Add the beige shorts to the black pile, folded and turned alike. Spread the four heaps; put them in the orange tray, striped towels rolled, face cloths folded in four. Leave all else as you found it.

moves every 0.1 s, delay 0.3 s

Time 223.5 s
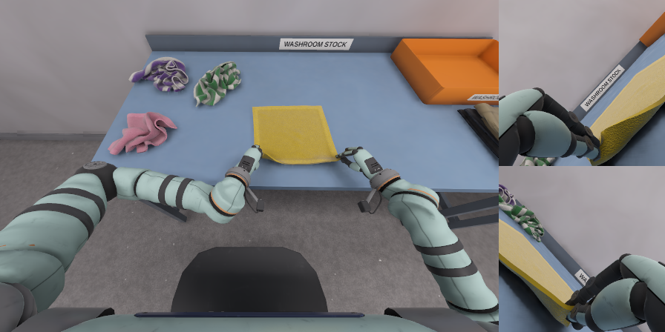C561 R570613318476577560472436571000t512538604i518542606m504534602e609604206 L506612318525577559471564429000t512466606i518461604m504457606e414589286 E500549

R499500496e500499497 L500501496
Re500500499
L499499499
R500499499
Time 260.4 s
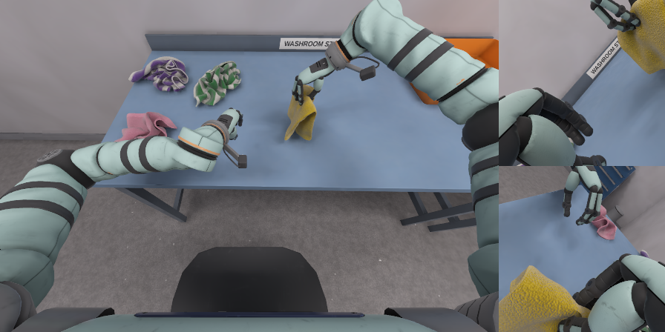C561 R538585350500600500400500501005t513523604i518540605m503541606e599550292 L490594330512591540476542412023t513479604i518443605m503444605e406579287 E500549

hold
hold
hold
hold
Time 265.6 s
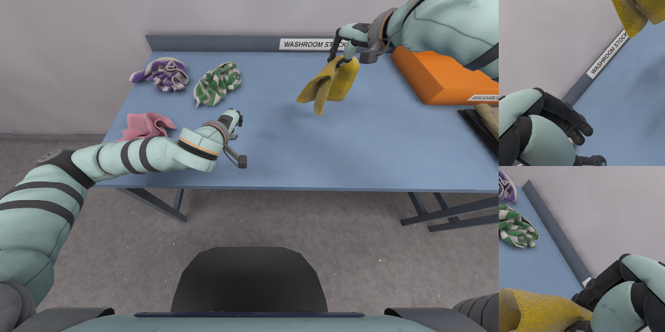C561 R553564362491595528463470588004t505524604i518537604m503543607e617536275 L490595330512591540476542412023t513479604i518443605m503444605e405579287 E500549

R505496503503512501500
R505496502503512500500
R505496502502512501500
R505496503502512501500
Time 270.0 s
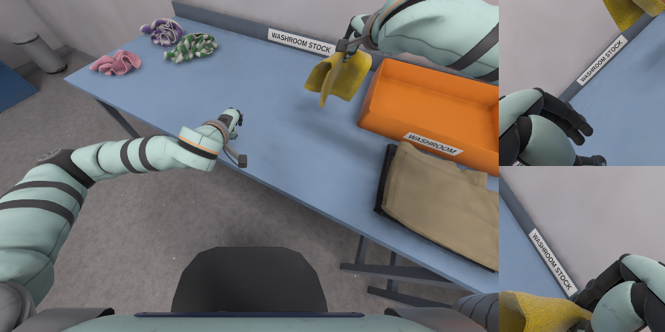C561 R560561366504592538509462592003t504525604i518537604m503544608e613535279 L490594330511591540476542412023t513479604i518443605m503444605e405578288 E500549

B488449523
B489452521
B490456519
B490461517
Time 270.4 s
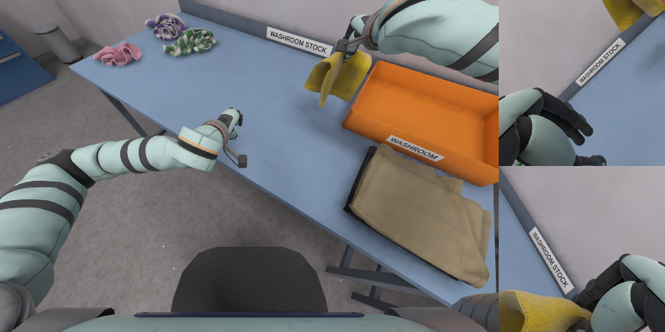C561 R560561366503592538509462592003t504525604i518537604m503544608e613535279 L490594330511591540476542412023t513479604i518443605m503444605e405578288 E500549

B491465516
B493469514
B494473512
B495478510
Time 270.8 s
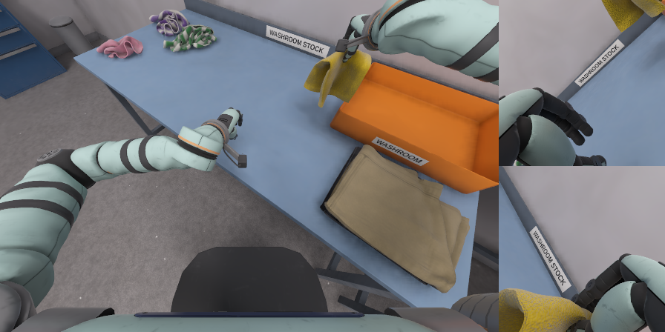C561 R560561366503592538509462592003t505525604i518537604m503544608e613535279 L490594330511591540476542412023t513479604i518443605m503444605e405578288 E500549

B496483508
B497488505
B498493503
hold
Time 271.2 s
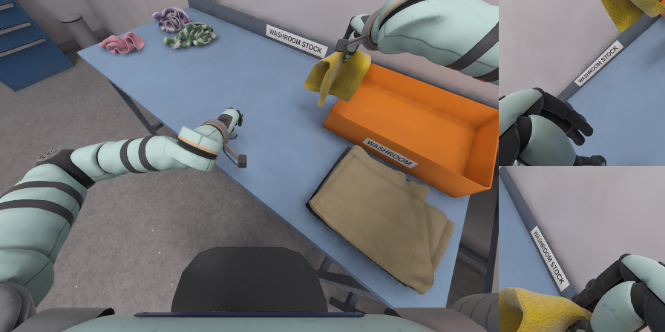C561 R560561366503592538509462592003t505525604i518537604m503544608e613535279 L490594330511591540476542412023t513479604i518443605m503444605e405578288 E500549

hold
hold
hold
hold
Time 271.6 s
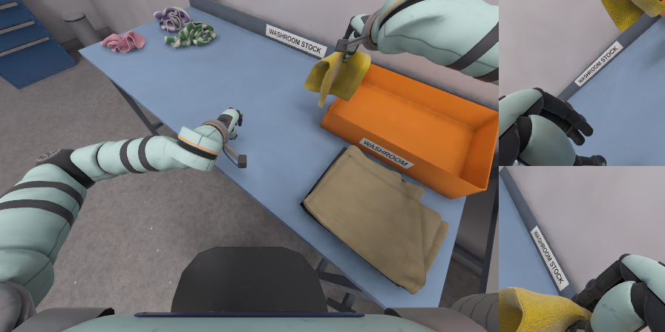C561 R560561366504592538509462592003t505525604i518537604m503544608e613535279 L490594330511591540476542412023t513479604i518443605m503444605e405578288 E500549

hold
hold
hold
hold
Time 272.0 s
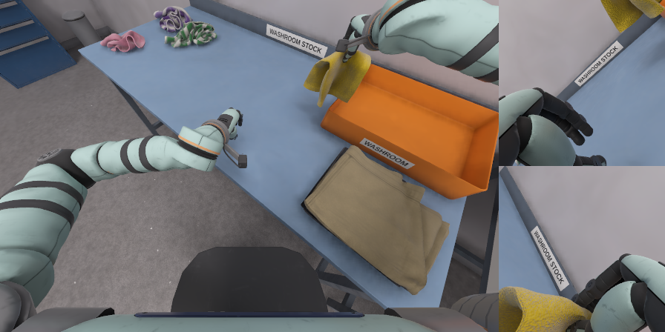C561 R560561366504592538509462592003t505525604i518537604m503544608e613535279 L490594330511591540476542412023t513479604i518443605m503444605e406578288 E500549

hold
hold
hold
hold
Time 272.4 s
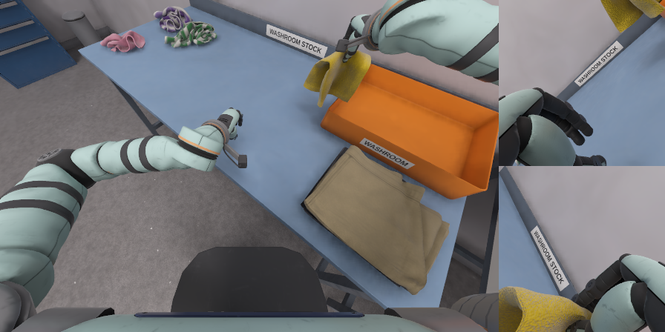C561 R560561366504592538509462592003t505525604i518537604m503544608e613535279 L490594330511591540476542412023t513479604i518443605m503444605e406578288 E500549

hold
hold
hold
hold
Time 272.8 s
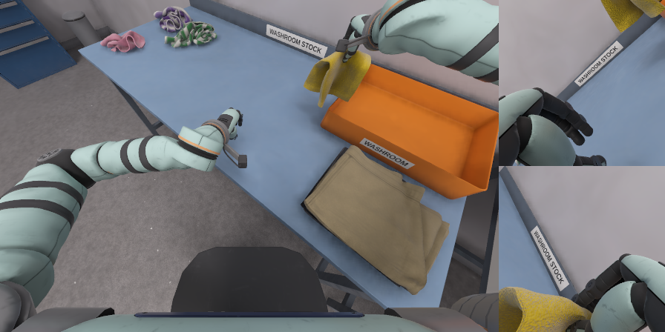C561 R560561366504592538509462592003t505525604i518537604m503544608e613535279 L490594330511591540476542412023t513479604i518443605m503444605e406578288 E500549

E499500
E486495
E458484
E426471
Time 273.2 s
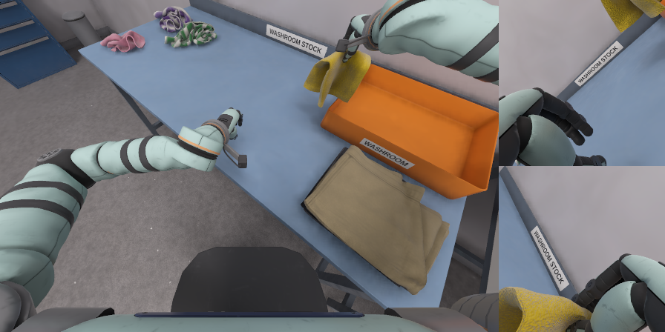C561 R560561366504592538509462592003t505525604i518537604m503544608e613535279 L490594330511591540476542412023t513479604i518443605m503444605e406578288 E500549

E401462
E394460
E408465
E439476
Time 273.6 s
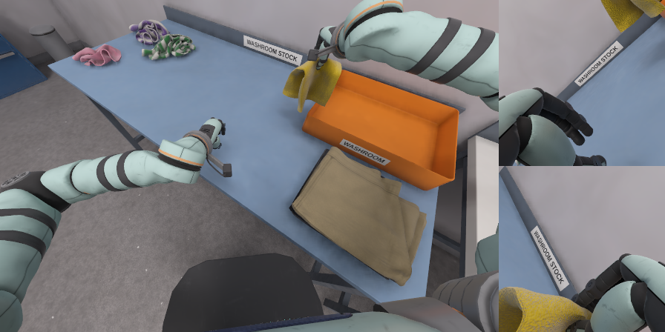C558 R540562373498592538495462592003t505525604i518537604m503544608e605536294 L475595327505591541489542410023t513479604i518443605m503444605e398580273 E491545

hold
hold
hold
hold
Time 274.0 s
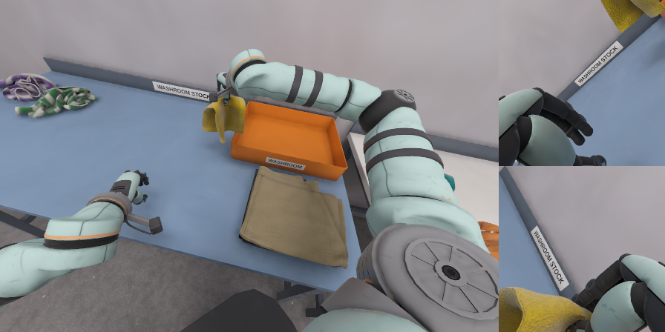C547 R481566375483592534460462583003t505525604i518537604m503544608e572540328 L439599308489591540525542413023t513479604i518443605m503444605e390583228 E468536

hold
hold
R492501497499501500500 L489497501499503500500
R483503496499503499500 L479494502498505500500
R479504495499504499500 L474493502498506500500
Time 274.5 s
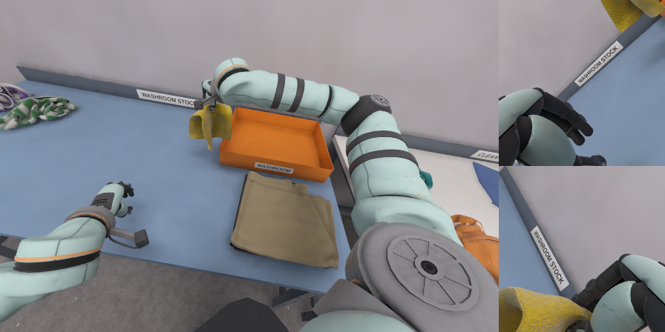C545 R475566374482592534456462581003t505525604i518537604m503544608e568540331 L436599305487591540529542414023t513479604i518443605m503444605e390584223 E466535

R480504495499504499500 L474494502498507500500
R482504495499504499500 L475493502498507499500
R482504495498504500500 L476493503498506499500
R482504495498503500500 L477493503497506500500
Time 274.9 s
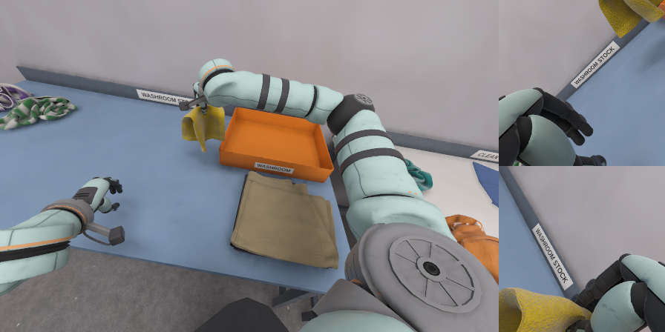C545 R468569373484593532460464584003t505525604i518537604m503544608e560541333 L427598307490592538522539411023t513479604i518443605m503444605e385578218 E466535

R481505495499503499500 L476493503497506500500
R481504495499504499500 L475494503498506500500
R481504495498504500500 L475494503498506500500
R482504495498503500500 L476493503498507500500
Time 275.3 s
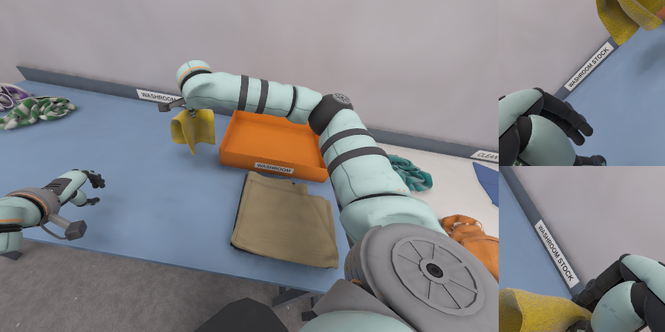C545 R459571371487594531464467587003t504525604i518536603m503544608e550543334 L417596308494594535513535407023t513479604i518443605m503444605e380570211 E466535

R482504496499503500500 L477493503498507500500
R482504496499504499500 L476493503498506500500
R482504495499504499500 L476494503497506500500
R482504495498503500500 L476493503497506500500
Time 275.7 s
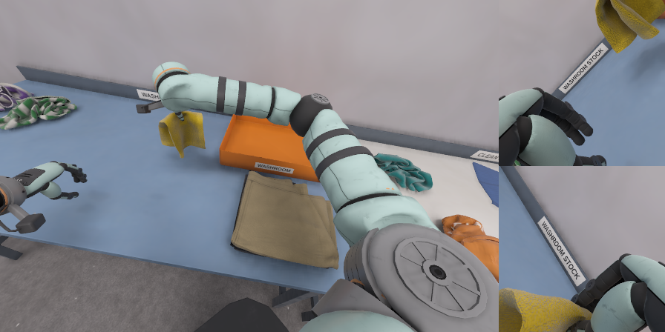C545 R451574370490595529469470590003t504525604i518536603m503544608e540544333 L406593310498595532504532405023t513479604i518443605m503444605e378563206 E466535

R482504496498504500500 L476493503498506500500
R482504496499504500500e474500491 L477494503498506500500
R484504496499503500500 L478494503498506500500
R490507496 L487495502
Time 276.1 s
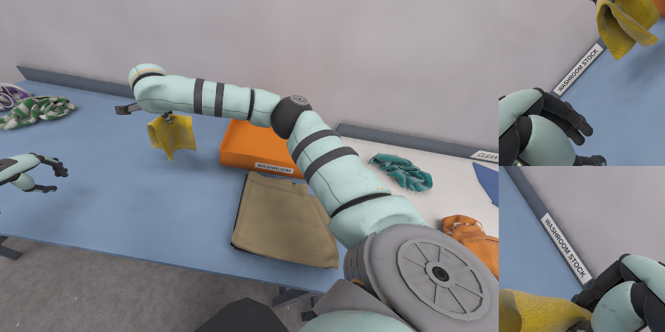C545 R443576368492596527474472592003t504525604i517536603m503543608e529545331 L396592311501596528496528404023t513479604i518443605m503444605e378557205 E466535

R497510497
R501510498500500500500
R501510499
R500511498
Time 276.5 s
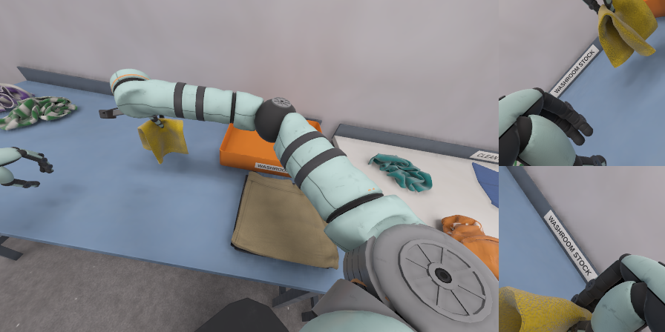C545 R436581367494597525478474594002t504525604i517536603m503543608e520546328 L387590313503597526488526404023t513479604i518443605m503444605e378556206 E466535

R500511498
R500511498
R500511498
R504507499
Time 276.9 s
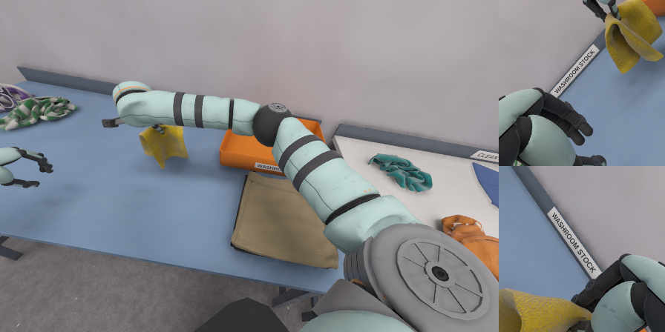C545 R435586366494597525478474594002t504525604i517536603m503543608e519549328 L387590313503597526488526404023t513479604i518443605m503444605e378556206 E466535

R508503499
R509502499
R509503499
R509503499501500500500
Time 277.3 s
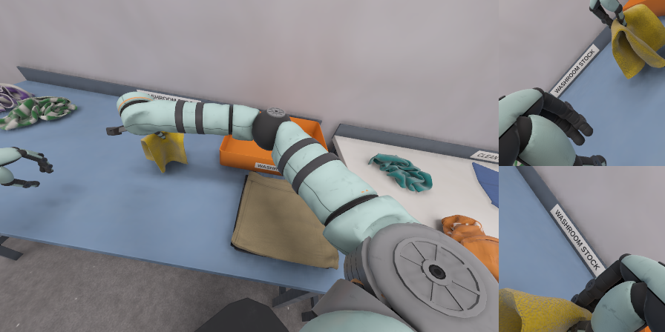C545 R436591366494597525478474594002t504525604i517536603m503543608e519552328 L387590313503597526488526404023t513479604i518443605m503444605e378556206 E466535

R509502500
R509502499
R509502499
R509502500
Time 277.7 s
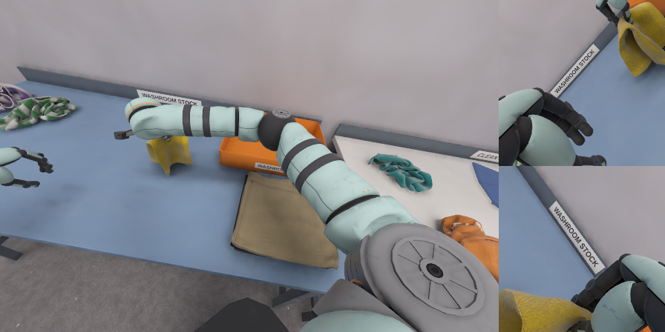C545 R439593366494596526478473594002t504525604i517536603m503543608e523553329 L387590313503597526488526404023t513479604i518443605m503444605e378556206 E466535

R508502499
R509502499
R509502499501500500500
R508503498
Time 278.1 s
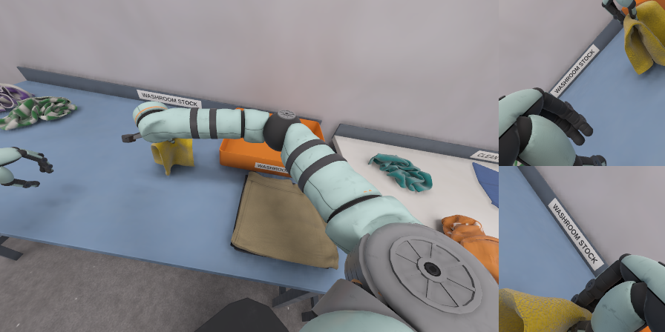C545 R443594366494596526478473594002t504525604i517536603m503543608e526554330 L387590313503597526488526404023t513479604i518443605m503444605e378556206 E466535

R507503496501500501500
R506503496502501501500e503500501
R506503496503500500500
R506502495502500500500 L501498499
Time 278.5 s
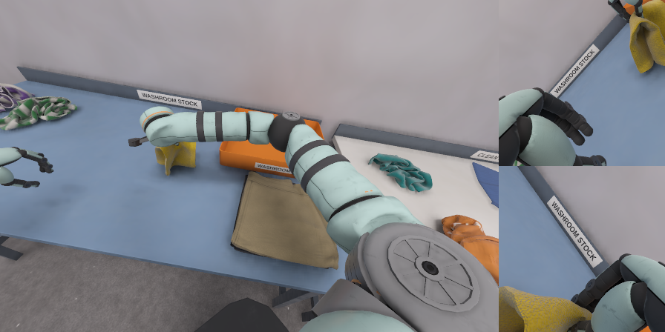C545 R446596366494596527478472593002t504525604i517536603m503543608e529555331 L387590313503597526488526404023t513479604i518443605m503444605e378556206 E466535

R506503495502500501500
R507503496502500501500
R507503496502500500500
R506503495502500500500
